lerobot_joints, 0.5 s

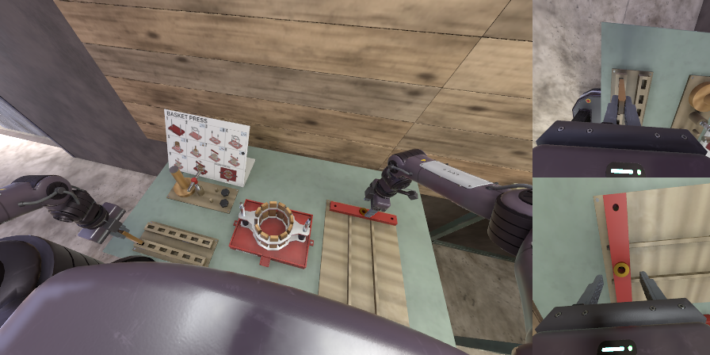R joints 76 29 -115 50 -57 10 27, 576 -293 86, 0 0 -100, -100 0 0, 66. L joints 87 112 -121 102 -56 -6 -12, 214 558 144, 1 0 -100, 100 0 1, 11. Torso joints 857. Base. Camera 125 21 792, 56 15 -82, 26 -97 0
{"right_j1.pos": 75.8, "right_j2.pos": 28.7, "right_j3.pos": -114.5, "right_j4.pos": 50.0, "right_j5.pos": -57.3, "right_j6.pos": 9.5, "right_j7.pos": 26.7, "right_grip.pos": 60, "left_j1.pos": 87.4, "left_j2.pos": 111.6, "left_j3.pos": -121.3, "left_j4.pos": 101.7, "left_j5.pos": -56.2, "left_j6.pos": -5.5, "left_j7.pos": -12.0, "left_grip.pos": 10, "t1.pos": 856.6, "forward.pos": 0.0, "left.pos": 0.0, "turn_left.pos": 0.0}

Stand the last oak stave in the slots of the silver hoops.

{"right_j1.pos": 75.9, "right_j2.pos": 28.7, "right_j3.pos": -114.5, "right_j4.pos": 50.0, "right_j5.pos": -57.4, "right_j6.pos": 9.5, "right_j7.pos": 26.7, "right_grip.pos": 60, "left_j1.pos": 87.3, "left_j2.pos": 113.2, "left_j3.pos": -111.5, "left_j4.pos": 119.6, "left_j5.pos": -67.9, "left_j6.pos": -10.6, "left_j7.pos": -9.4, "left_grip.pos": 0, "t1.pos": 855.3, "forward.pos": 0.0, "left.pos": 0.0, "turn_left.pos": 0.0}
